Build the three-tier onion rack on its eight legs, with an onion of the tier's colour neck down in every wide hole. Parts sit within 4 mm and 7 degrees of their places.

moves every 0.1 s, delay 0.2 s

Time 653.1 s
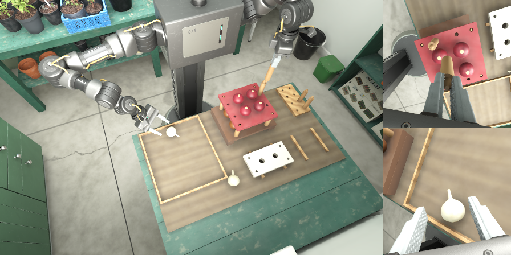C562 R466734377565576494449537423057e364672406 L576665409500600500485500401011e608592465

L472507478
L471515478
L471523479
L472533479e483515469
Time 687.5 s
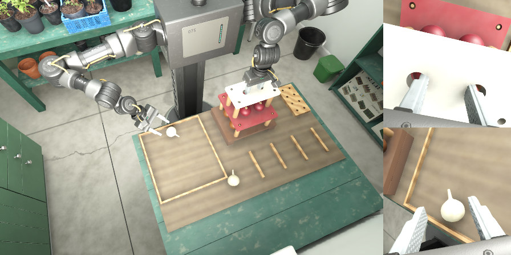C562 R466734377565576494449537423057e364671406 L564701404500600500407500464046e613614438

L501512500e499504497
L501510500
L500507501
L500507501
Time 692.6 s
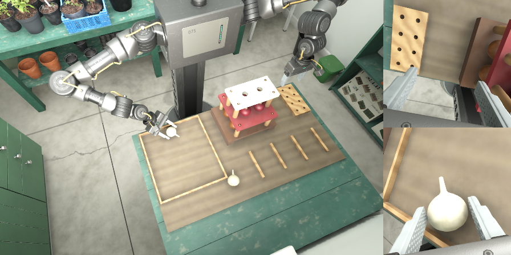C562 R473757383564576493448537423057e371680397 L611707422500600500407500463080e644622472

hold
R500499500500500500493
R500495500500500500504
R501490501
R503480501501500500500
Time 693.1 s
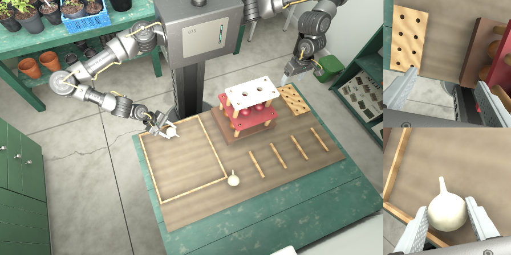C562 R473757383564576493448537423050e371680397 L611707422500600500407500463080e644622472

R507471502503501500500
R514460503507503500500
R520454505510504501500
R527450507513505502500
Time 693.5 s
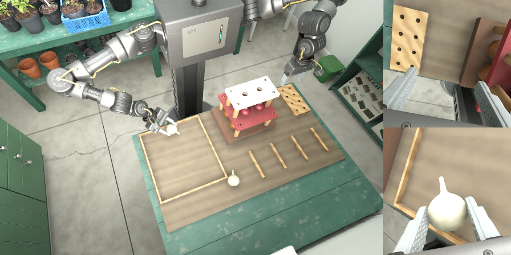C562 R474749384564576495447539425050e371678397 L611706422500600500407500463080e644622472

R532450508515506503500e531473465
R535449508517507503500e536469464
R535449508517508503500e538464469
R535450509517508504500
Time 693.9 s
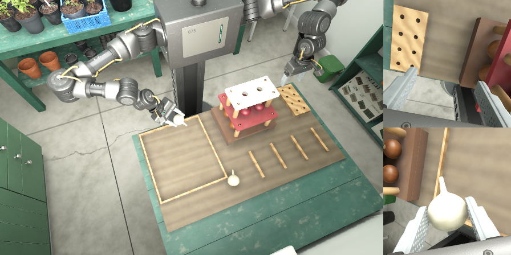C562 R485729387562578504441550437050e379670387 L611706422500600500407500463080e644622472

R534450509517508504500
R535449509517508504500
R534449509516508504500
R534451509516507504500
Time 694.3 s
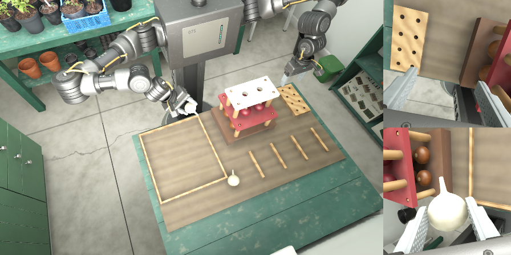C562 R497712390559579514433558454050e394656376 L611707422500600500407500463080e644622472

R534455509516507505500
R534462508516507505500e537475491
R535471508516508505500
R534483508516508506500
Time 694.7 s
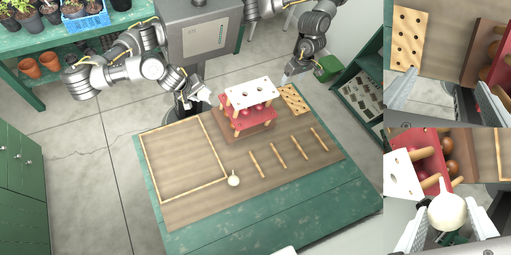C562 R512691394555579527424561477050e409644371 L611707422500600500407500463080e644622472

R534491509516507506500
R534496509515507507500
R534498509515507507500
R534499509515507507500
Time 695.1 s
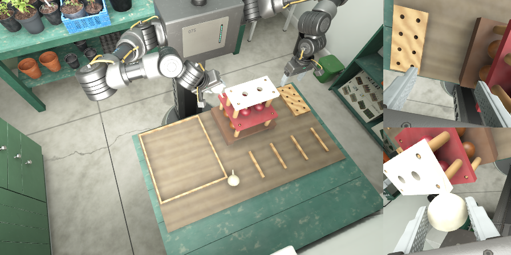C562 R526684397552576539418557498050e424639367 L611707422500600500407500463080e644622472

R534499508515507507500
R533499508515507508500
R533499508515507508500e537505498
R534499509515507509500
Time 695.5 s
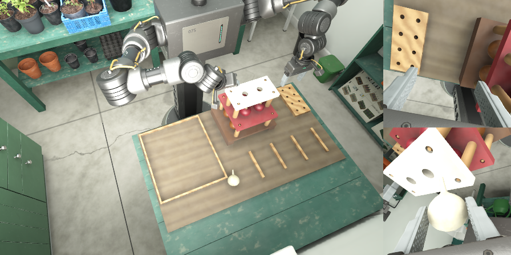C562 R539684400548572549413546517050e439641364 L611707422500600500407500463080e644622472

R534499509514506509500
R534499508514506509500
R533499508514506509500
R533500508514506509500
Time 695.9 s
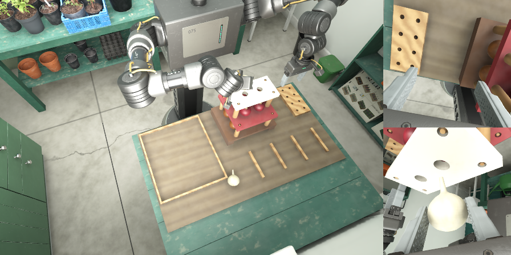C562 R553683404544567559410530533050e455643364 L611707422500600500407500463080e644622472

R532502508513506509500
R529505507512505509500
R524507506510504508500
R517507505507503505500
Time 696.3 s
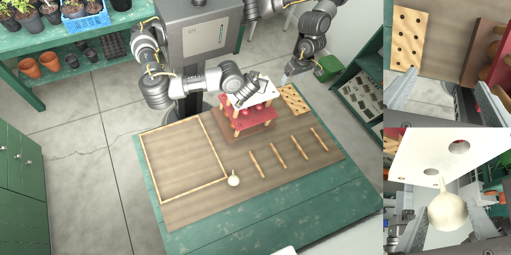C562 R566684407541561568411511544050e470647365 L611707422500600500407500463080e644622472

R510505503504502503500
R504502501
hold
hold
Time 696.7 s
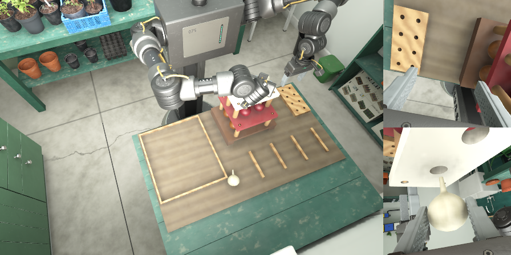C562 R572686408539558572412500547050e478651367 L611707422500600500407500463080e644622472

hold
R500500500504500497500
R500500499509500495500
R499500498513500493500
R499499497514500492500
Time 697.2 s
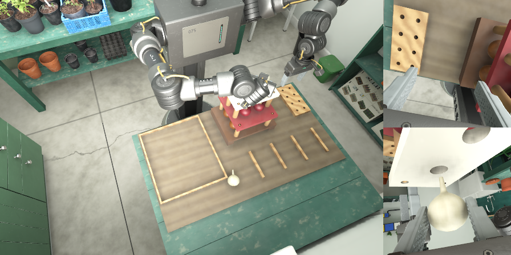C562 R573686409539556573412500547050e479652367 L611707422500600500407500463080e644622472

R499499498512500492500
R500499499510500494500
R500500500506500496500
R500500500
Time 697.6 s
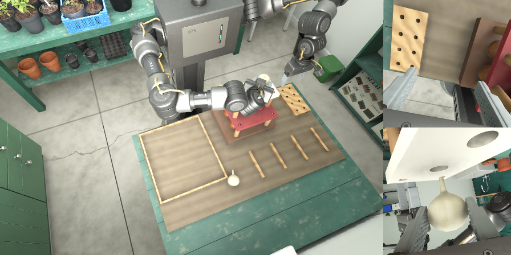C562 R572686408544541580412501547050e475664364 L611707422500600500407500463080e644622472

hold
hold
hold
R500500500496500503500
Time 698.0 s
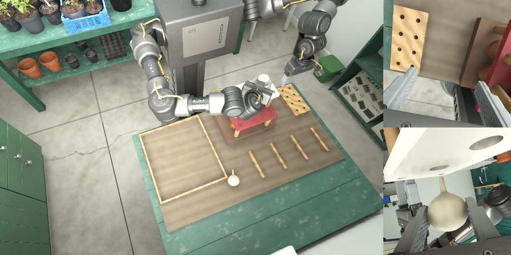C562 R572686408545533583412501547050e474668364 L611707422500600500407500463080e644622472

R500500501493500505500
R499500501489500507500
R499501501487500508500
R499500500488500507500
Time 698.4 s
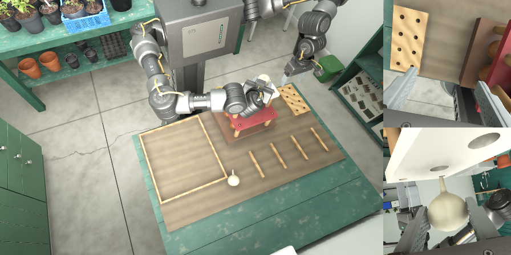C562 R572686407544538581412501547050e475665364 L611707422500600500407500463080e644622472

R499500500491501506500
R499500499495501503500
R499500500498500501500
hold
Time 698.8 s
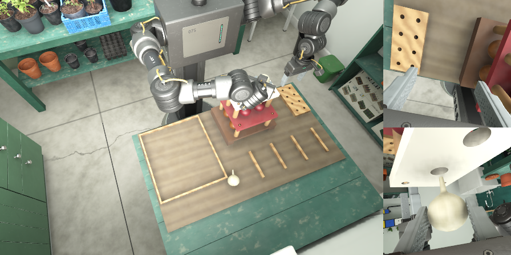C562 R572686408540555573412500548050e478654366 L611707422500600500407500463080e644622472

R500500500
hold
R500503501
R500510501501500500500
R500516500
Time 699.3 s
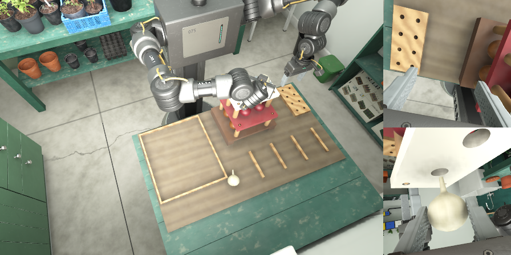C562 R572687408540555573412500548050e478653367 L611707422500600500407500463080e644622472

R501518499
R501516500
R500512501
R499507501
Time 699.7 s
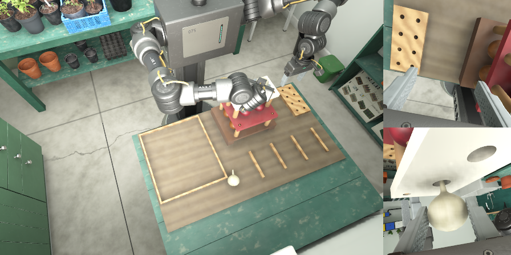C562 R572692408540555574412499548050e478657366 L611707422500600500407500463080e644622472

R499504500
R500502500500499500510
R500501500500499500507
R500500500500500500500
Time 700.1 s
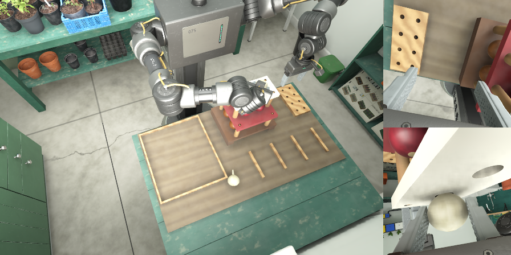C562 R572696408540555574412499548050e478659366 L611707422500600500407500463080e644622472

hold
hold
hold
R497497495499500500500
R495495488498499499500e494486500
